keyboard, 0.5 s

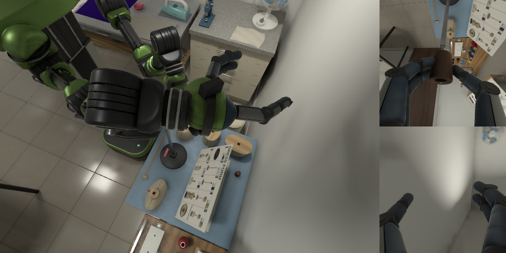R 119 269 215, 80 20 57, -59 6 81, 104, tips 0 -61 146, 12 60 147, -12 60 147. L -81 610 350, -31 85 -43, 84 4 -54, 27, tips 0 22 144, 12 -22 146, -12 -23 146. Base. Camera 1921, 1 91 42, 100 -1 0

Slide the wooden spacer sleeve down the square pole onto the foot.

R> a1 s3 L> a1 s2 x15 B 0 -1 0.0
